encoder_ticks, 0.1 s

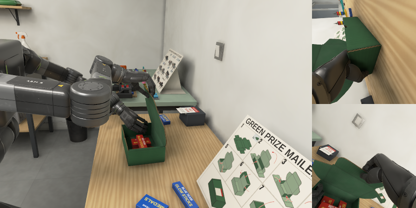R joints 86 19 -84 107 19 -89 83, 564 3 1038, 50 0 -87, 87 0 50, 0, tips 14 40 124, 18 52 124, 3 52 126, -13 53 122, -28 55 109. L joints 55 43 -77 96 37 -20 -39, 567 108 813, 80 0 -60, 0 100 1, 3, tips 15 -35 124, 19 -53 125, 5 -54 125, -12 -54 121, -28 -52 109. Torso joints 282. Base. Camera 354 -852 1325, 26 90 -35, 97 -26 4
3032,2269,1095,3261,2261,1038,2998,0,14,40,124,18,52,124,3,52,126,-13,53,122,-28,55,109,2668,2542,1174,3142,2472,1823,1602,3,15,-35,124,19,-53,125,5,-54,125,-12,-54,121,-28,-52,109,282,0,0,2048

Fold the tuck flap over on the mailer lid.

3007,2275,1026,3325,2108,997,3075,0,21,78,103,20,34,115,5,41,120,-11,45,119,-27,52,109,2654,2541,1183,3136,2455,1833,1604,0,20,-71,105,20,-34,115,5,-43,120,-12,-50,119,-27,-50,108,282,0,0,2048
